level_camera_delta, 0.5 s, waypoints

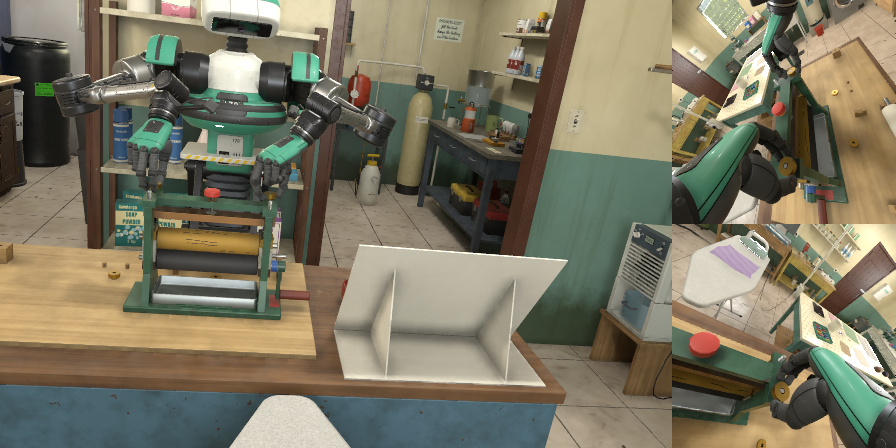R -352 351 1211, 0 100 -1, -16 -1 -99, 28, tips 15 25 124, 24 68 126, 6 69 125, -9 40 66, -21 39 59. L -104 351 1241, 0 100 0, 84 0 54, 26, tips 15 -26 124, 24 -68 125, 6 -67 125, -10 -40 66, -22 -39 59. Base. Camera 630, 4 31 95, 99 -12 0

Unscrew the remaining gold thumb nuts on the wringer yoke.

R500500500500532500476t501519495i499488497m500489497r500501498l500500497 L499500499500531500478t502480494i499509498m500509497r500499498l501499498 B500500500
